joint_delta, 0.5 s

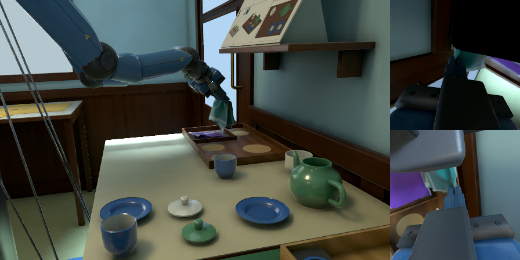R joints -33 32 64 -7 -49 -64, 685 148 920, 66 31 -68, 72 1 70, 3. L joints 3 16 90 2 -63 -93, 687 241 919, 69 1 -72, -72 0 -69, 3. Torso joints 701. Base. Camera 334 -937 1088, 20 95 -24, 98 -22 -3

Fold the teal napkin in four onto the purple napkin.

R514556297468706510502 L503522365510677488502 B500500500
